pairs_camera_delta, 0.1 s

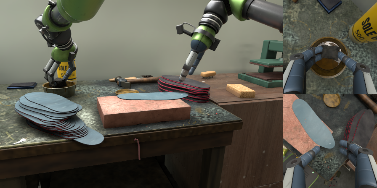R 140 -67 697, -29 76 58, 42 -44 79, 50, tips 0 -34 145, 12 33 147, -12 33 147. L -309 -54 832, -36 80 48, 55 -24 80, 37, tips 0 27 146, 12 -26 147, -12 -26 147. Camera 259, 2 -96 -30

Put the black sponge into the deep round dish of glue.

R: position x=+0 y=+0 z=+0 grip=+2 thumb thumb_x=+0 thumb_y=-1 thumb_z=+0 index index_x=+0 index_y=+1 index_z=+0 middle middle_x=+0 middle_y=+1 middle_z=+0 | L: position x=-1 y=+17 z=+6 rotation rx=+0.1 ry=+0.0 rz=+0.1 grip=-3 thumb thumb_x=+0 thumb_y=-2 thumb_z=+0 index index_x=+0 index_y=+1 index_z=+0 middle middle_x=+0 middle_y=+2 middle_z=+0
